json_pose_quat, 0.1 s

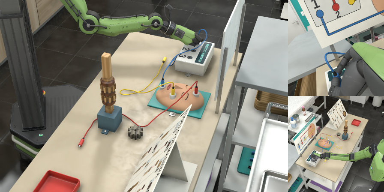R 717 -340 84, 74 34 -58, 46 -89 5, 1, tips 18 35 106, 18 58 108, 7 45 64, -10 43 57. Base. Camera 184 -1967 1155, 13 76 -64, 99 -17 0
{"arm": {"position": [0.717, -0.340, 0.084], "rotation": [0.084, -0.862, -0.222, -0.449], "gripper": 0.001, "thumb": [0.018, 0.035, 0.106], "index": [0.018, 0.058, 0.108], "middle": [0.007, 0.045, 0.064], "ring": [-0.010, 0.043, 0.057]}, "base": [0.000, 0.000, 0.000]}

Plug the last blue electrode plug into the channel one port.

{"arm": {"position": [0.715, -0.341, 0.079], "rotation": [0.081, -0.871, -0.225, -0.429], "gripper": 0.000, "thumb": [0.021, 0.055, 0.094], "index": [0.023, 0.039, 0.095], "middle": [0.007, 0.045, 0.062], "ring": [-0.010, 0.043, 0.056]}}
